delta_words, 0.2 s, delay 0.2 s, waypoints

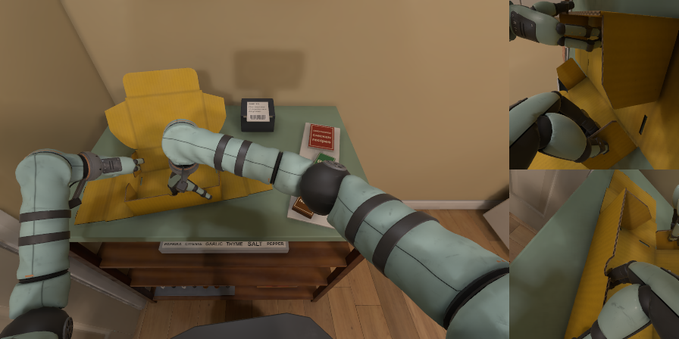R -157 503 334, 40 91 -6, -88 41 24, 81, tips 13 -10 104, 18 89 104, 4 87 106. L -334 475 413, -17 73 66, -97 0 -25, 0, tips 11 -35 105, 16 -45 105, 3 -46 105. Base. Camera 537, 1 76 65, 100 -1 0

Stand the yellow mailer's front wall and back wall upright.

R right 4 down 11 away 1 tipnear 1 tipright 2t497499500i500500500m497524494 L right 6 down 18 near 22 tipaway 6 tipleft 1t504479489i500514493m501507497 B500499500
